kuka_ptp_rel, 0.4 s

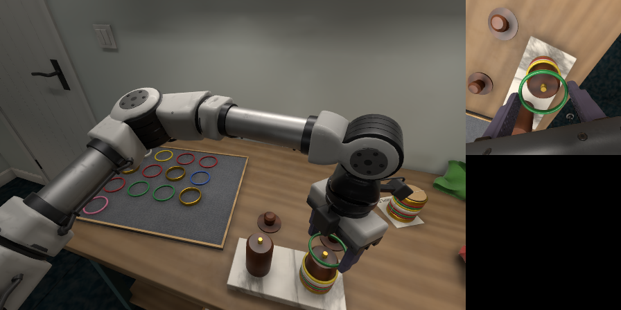R joints 3 105 85 95 74 94 -53, 563 -411 148, 0 0 -100, -72 -69 0, 68. Torso joints 581. Base. Camera 285 -335 538, 75 29 -60, 34 -94 -2

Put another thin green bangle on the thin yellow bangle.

PTP_REL {A1 -0.14, A2 -3.30, A3 2.70, A4 1.88, A5 3.53, A6 -2.67, A7 -0.96}
GRIP(60.3)
